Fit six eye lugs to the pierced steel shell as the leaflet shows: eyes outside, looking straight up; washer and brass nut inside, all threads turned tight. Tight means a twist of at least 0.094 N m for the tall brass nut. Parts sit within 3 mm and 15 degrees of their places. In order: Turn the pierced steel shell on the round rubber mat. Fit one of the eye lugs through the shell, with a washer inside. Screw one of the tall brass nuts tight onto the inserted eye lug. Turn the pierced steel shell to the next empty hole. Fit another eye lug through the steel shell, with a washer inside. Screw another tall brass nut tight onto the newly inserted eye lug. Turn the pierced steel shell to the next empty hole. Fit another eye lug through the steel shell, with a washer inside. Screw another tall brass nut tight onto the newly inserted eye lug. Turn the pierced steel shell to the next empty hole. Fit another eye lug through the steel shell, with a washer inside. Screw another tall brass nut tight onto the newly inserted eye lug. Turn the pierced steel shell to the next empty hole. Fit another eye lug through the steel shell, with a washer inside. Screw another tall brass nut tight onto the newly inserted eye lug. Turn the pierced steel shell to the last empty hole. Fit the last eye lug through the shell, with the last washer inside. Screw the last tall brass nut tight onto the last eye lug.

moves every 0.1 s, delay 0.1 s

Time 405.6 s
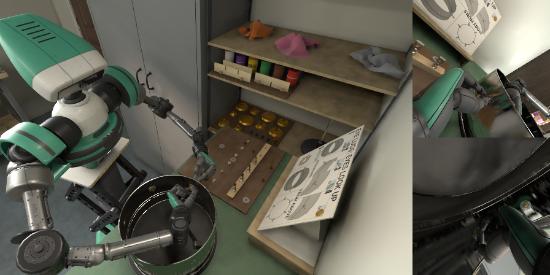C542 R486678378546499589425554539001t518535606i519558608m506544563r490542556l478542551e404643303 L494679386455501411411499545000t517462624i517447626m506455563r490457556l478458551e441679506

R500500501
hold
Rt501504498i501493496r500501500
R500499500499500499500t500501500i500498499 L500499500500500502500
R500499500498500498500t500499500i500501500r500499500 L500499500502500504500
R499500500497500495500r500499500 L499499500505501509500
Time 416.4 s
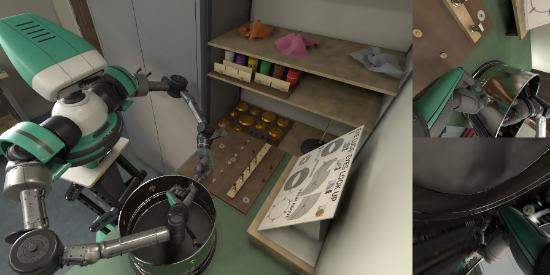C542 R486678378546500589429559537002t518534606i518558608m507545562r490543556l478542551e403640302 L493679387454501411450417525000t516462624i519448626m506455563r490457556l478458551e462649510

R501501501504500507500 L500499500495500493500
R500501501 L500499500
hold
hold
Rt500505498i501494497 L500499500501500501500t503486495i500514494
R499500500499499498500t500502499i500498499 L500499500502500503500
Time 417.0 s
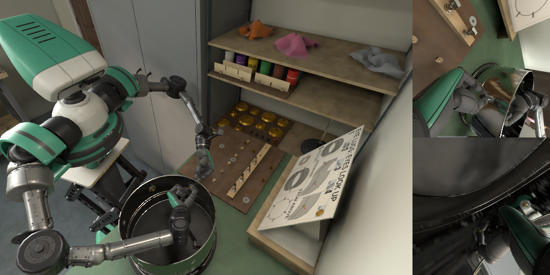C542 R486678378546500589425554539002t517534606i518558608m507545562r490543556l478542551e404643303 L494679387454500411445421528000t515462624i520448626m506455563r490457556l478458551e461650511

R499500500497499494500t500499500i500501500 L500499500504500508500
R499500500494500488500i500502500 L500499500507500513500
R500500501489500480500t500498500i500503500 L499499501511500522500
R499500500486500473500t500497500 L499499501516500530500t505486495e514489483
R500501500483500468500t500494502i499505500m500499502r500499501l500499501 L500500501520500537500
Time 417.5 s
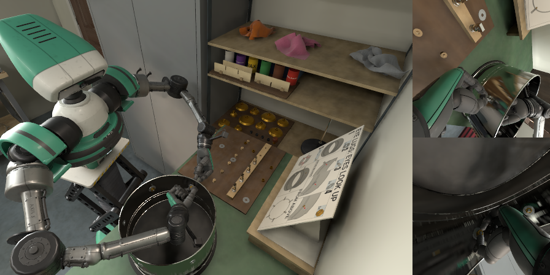C542 R486678378546500589435569533005t517532606i518560608m507545562r490543556l478542551e401642301 L493679386455500411462410519000t514462624i520448626m506455563r490457556l478458551e464648508

R500501500481500464500t500495500m500499506r500499502 L500500501522500541500
R500501501480500463500t500499500r500498506l501498505 L500500501523500543500
R500501500480500463500m500500506r500499504l501499504 L500500501523500544500
R500501500480500463500m500500506r500499507l501498504 L500500501523500544500e514498459
R500502500480500464500l501499503 L500500502523501543500t506486495
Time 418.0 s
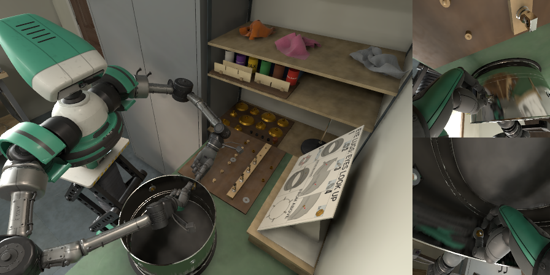C542 R486679378545500589491600505011t517528607i517564608m507544569r490541560l478539555e391639297 L493679386455500410532407484000t515462624i520448626m506455563r490457556l478458551e472645493

R501501500482501467500m499500503r500499504e488495496 L500499501521501539500
R501501500485501471500r500500502l500500502 L500500501518500534500
R500500501489500477500m500500501 L500500501514500526500
R499500501491500483500 L500500501510500519500
R500500500495500490500l500501501 L500500501505500511500
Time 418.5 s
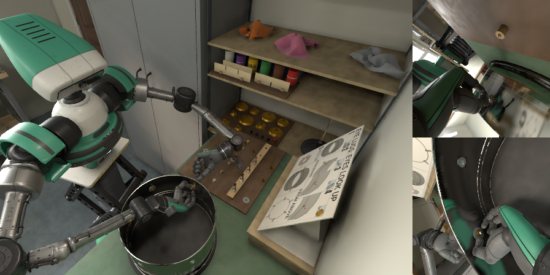C542 R486680378545500589545586477011t517529607i517565608m506544574r490540566l479538559e385638295 L493679387455501411580455459000t516462624i520448626m506455563r490457556l478458551e475647475

L500501501502500505500
hold
hold
R500500500
Lt506485494i499513494
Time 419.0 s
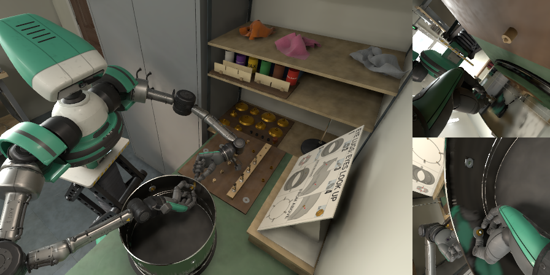C542 R486680378545499589553581474010t517529607i517565608m507544574r490541566l478539560e384640295 L493679387455500411584466457000t516463624i520448626m506455563r490457556l478458551e475648472

R500500500
R501501500
Lt504485495i502511496
R500500500
hold
R500499500500500501500
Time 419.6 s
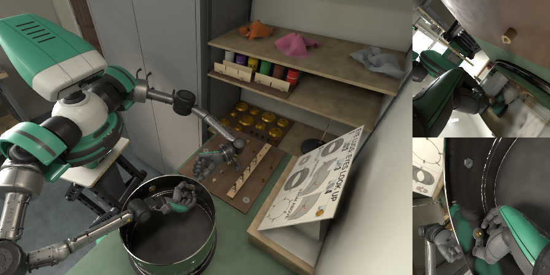C542 R486680378546499589553581474010t517529607i517565608m507544574r490541566l478539560e384640295 L493679387455500411584465457000t518462624i517448625m506455563r490457556l478458551e475648472

R500499500504500508500e506488499
R500499500508501517500
R500499500512501523500e508493501 Lt502485494i502512495
R500499501514500527500
R499498502514499526500
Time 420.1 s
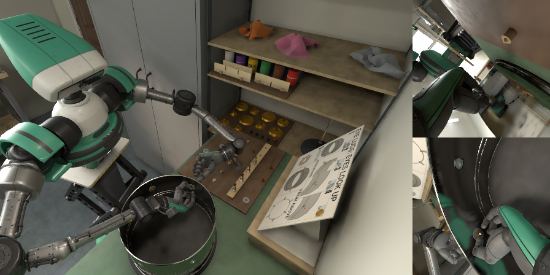C542 R486680377547500588535592482011t517529607i517565608m507544574r490541566l478539560e386636295 L493679387455500411584465457000t518462624i516448625m506455563r490457556l478458551e475648472

R499497502509499516500
hold
hold
hold
Lt501486495
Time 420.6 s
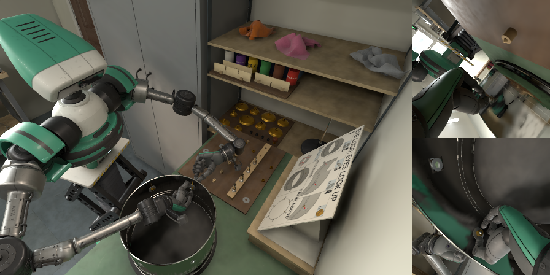C542 R486679378546500589511599494011t517529607i517565608m507544574r490541566l478539560e389637296 L493679387455500411584465457000t518462624i517448625m506455563r490457556l478458551e475648472

Rt500504500i501496500
Rt500505500i501494500 L500500501499500499500
hold
R501500501t500503500i500494500
Rt500497500i500495500 L501500501499500499500
Rt500498499i500499499
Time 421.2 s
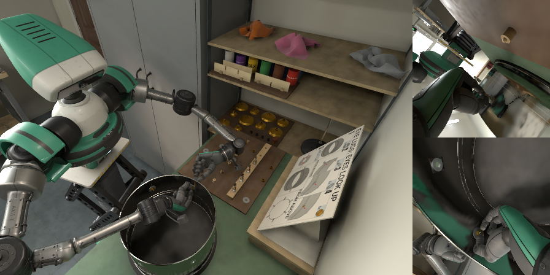C542 R486679378546500589511599494003t517533607i518559608m507544574r490541566l478539560e389637296 L493679387455500411583464457000t517462624i517448625m506455563r490457556l478458551e475648472

Rt501502498i501497498r500500499l501500499 L500500501499500497500
Rt501506497i501495496m500500497r500500497l501500497 L500500502496500493500
Rt501507497i502493496 L500500502493500487500
R500499500500500501500i501493496m500500497r500500497l501500497 L501500501490500480500t499486495i502513495
Rt500507497i501491496m500500497r500500497l501500498 L501500501487500474500e499492527
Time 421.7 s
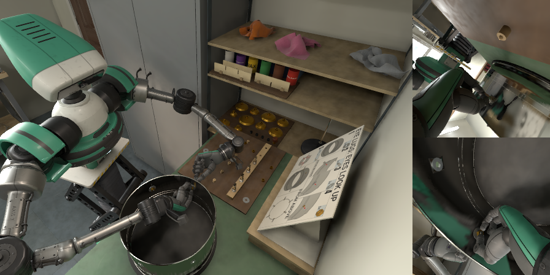C542 R486680378546500589511599494002t518533606i519557608m507544572r490541564l479539557e389637296 L493679387454500411579454460000t518462624i517448625m506455563r490457556l478458551e475648475

R500499500501500501500m500500497l501500498 L501500501484499470500
Ri502491495m500500497r500500497l500500498 L501500501482500468500
R500500501501500501500 L501500501482500466500
Rm500500497r500501497l500500498 L501500501482500466500e492496532
R500499501500500501500 L501500501484500469500
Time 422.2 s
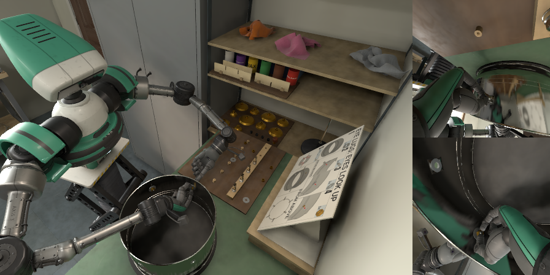C542 R486680378546500589510599495002t517534606i519557609m507544567r490540560l479539554e389637296 L493679387454500411542412478000t517462624i516448625m506455563r490457556l478458551e473645490

R500499501500500501500 L501499500486500473500
Rm500500497r500501498l500501499 L501499500489500479500
L500499501492499486500
L500499501495499493500
Rt501506497m500501499r499501499l500501499
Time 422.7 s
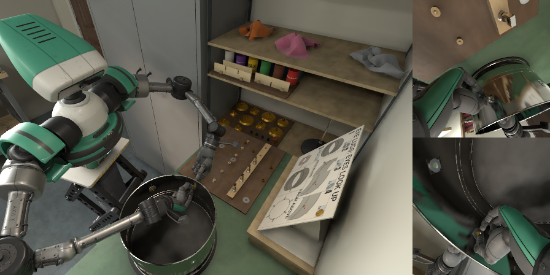C542 R486679378546500589508600496002t517534606i519557609m507544563r490542557l479540552e389637296 L493679387455501411501400499000t517462624i516448625m506455563r490457556l478458551e469645501

Lt498486495
L500499500500500500500
hold
hold
L501499501
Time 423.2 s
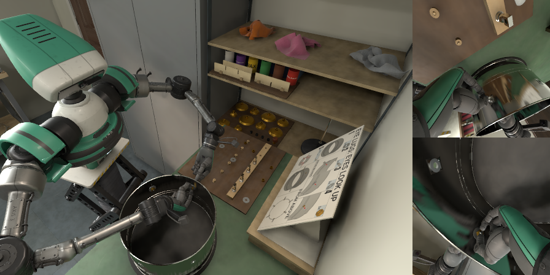C542 R486679378546500589508600496002t518534606i519557609m507545562r490542556l478541551e389637296 L493679387455500411499400500000t517462624i516447626m506455563r490457556l478458551e469646501

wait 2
R500499501502500504500t501508496i502489493m500500501
R500499501504500508500t502515491i503483488m500500502r500500501l500500501
R500499501507500513500t503520488i504479484m500500501
R500499501509500517500r500501500
R500499501511500520500t503521487i504478483m500500499l501501499
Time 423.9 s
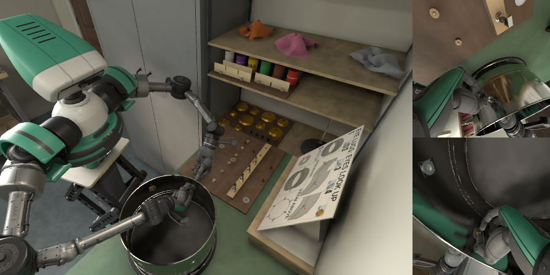C542 R486679378546500589498600501002t518534606i519557608m507545564r490542557l478541552e391637296 L493679387455500411499400500000t517462624i516447626m506455563r490457556l478458551e469646501

R500499501512500522500 Lt498486495i503514494
R500499501512500523500r500500499
R500499501512500523500
R500499501512500523500e515502507
R501499501512500523500
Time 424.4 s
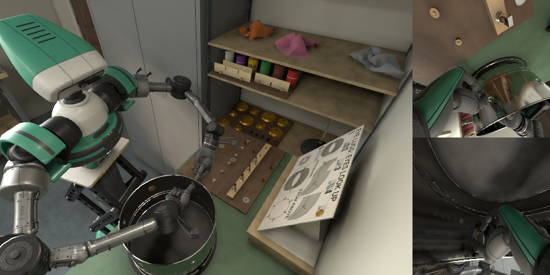C542 R486679378546500589460589521002t517534606i519557609m507545563r490543556l478542551e396640299 L493679387455500411499400500000t517462624i518447626m506455563r490457556l478458551e469645501

R501499501512500523500
R500499501513500523500 Lt496487495
R500499501512500522500
R500499501510500519500
R500499502508500515500
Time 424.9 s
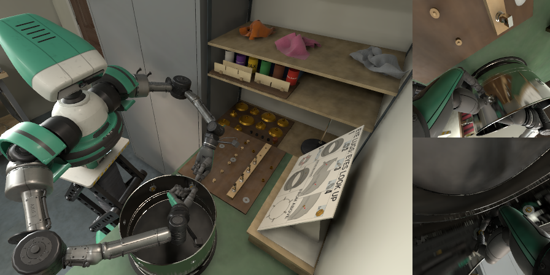C542 R486678378546500589429560537002t516534607i519557609m507545563r490543556l478542551e403642303 L493679387455500411499400500000t517462624i518447626m506455563r490457556l478458551e468645501

R500499502506500511500e504510505
R500499502503500506500
hold
hold
Rt504517491i503482488 Lt497490496i501511496
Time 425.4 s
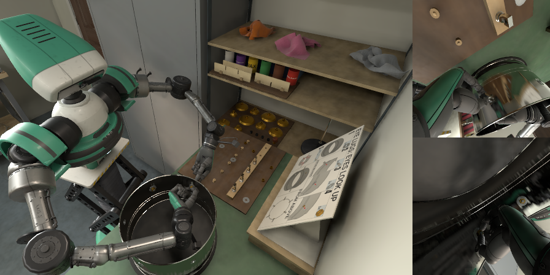C542 R486678378546500589420544541002t515534607i519558609m507545563r490543556l478542551e405646305 L493679387455500411499400500000t517462624i518447626m506455563r490457556l478458551e469645501

Rt502506497i501493496 Lt499497499i500504499
Rt500499500i500501500 Lt500501500i500499500
Rt500498500 Lt500501500i500499500
R500500502500500500500t500498500i500503500 Lt500502500i500498500
Rt500497500i500503500 Lt500502500
Rt500494500i499507500m500499502r500499501l500499501 Lt500505500i500494499m500500502r500501501l500501501
Rt500490500i498509499m500499505r500499502 Lt499510500i499487499m500501505r500503503
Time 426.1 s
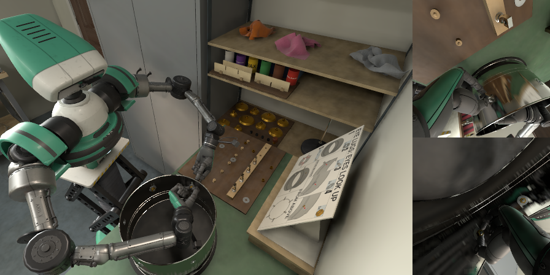C542 R486678378546500589420544541007t515531607i519561609m507545563r490543556l478542551e406646305 L493679387455500411499400501001t517465624i518443626m506455563r490457556l478458551e468645501

Rt501494500m500498507r500498506l501498505 L499500500t498508500i498488499m500502507r500502506l501502505
Rt501499500m500499507r500499504l500499503 Li498493500m500501507r500501504l501501504
Rm500500506r500497504l501499506 Li498499500m500500505r500500503
Rt501502500r500498503 Lr500500502l500501504
R500499499r500499503l501499504 Lm500500502l500501504
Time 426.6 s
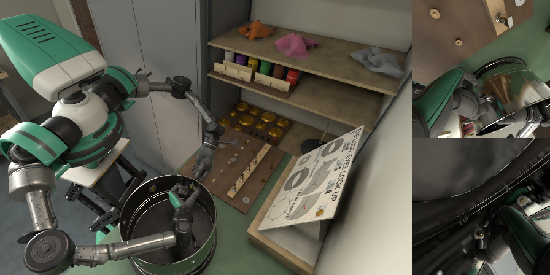C542 R486678378546500589420544541016t516525607i517569608m507543572r490540562l478540557e405646305 L493679387455500411499400501014t515474624i515432625m506457572r490460562l478460555e468645501

R499499498499500497500m500500501 L501500503r500500502
R498498496497500494500r500500502 L503499506m500499501r500500502
R496496493494500489500r500501501 L505499509500501499500m500499501r500500502
R495494490491500484500r500501501 L506498511500502498500r500500502
R494492488489500480500r500501501 L507497513500504495500
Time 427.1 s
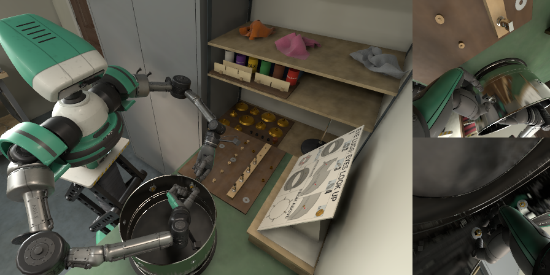C542 R485677376546500589426555538015t517526607i517569608m507543574r490540565l479539559e403645303 L495679390454500411498400501015t515474624i515432625m506456574r490460565l478461559e468645502

R494489487488500476500 L507494513500507492500
R494486487487500474500 L506491510500511488500
R494485487486500473500 L505489506499515485500
R494484487485500474500 L503487502499517482500
R493484488485500474500 L502486500499519479500
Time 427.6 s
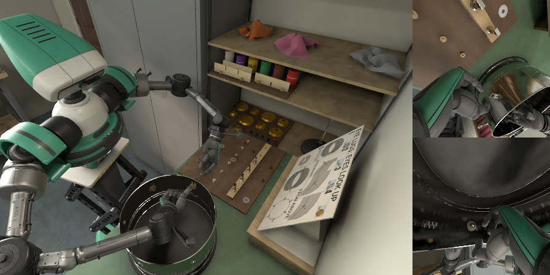C542 R482671370546499589459589522015t517526607i517569608m507543574r490540566l479539560e391639297 L497675395440510421479402504015t515474624i515432625m506456574r490460566l478461559e469643503

R492484489486499474500 L501484499499520478500
R490484490486499474500 L501484499500520479500e507486490
R490484490485498476500 L501484499500519479500
R490483490483496478500 L500484499499519479500
R490483490481493482500 L500485499499520479500
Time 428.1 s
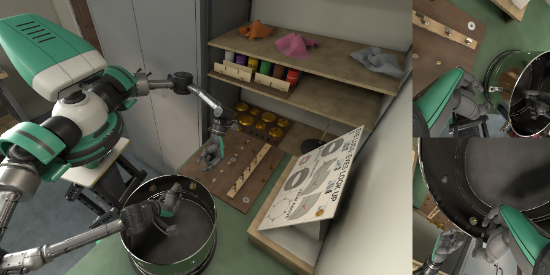C542 R478663364544502590504600496015t517526607i517569608m507543574r490540566l479539560e377634293 L497668396425537445447417517015t515474624i515432625m506456574r490460566l478461559e472637498

R490484491479491485500 L500485499499520479500
R491486490477489489500 L499484499498520479500
R490488488475488491500 L499485499498520480500
R490490487474487492500 L499486498497521480500
R489493487474487493500 L498488496497522481500
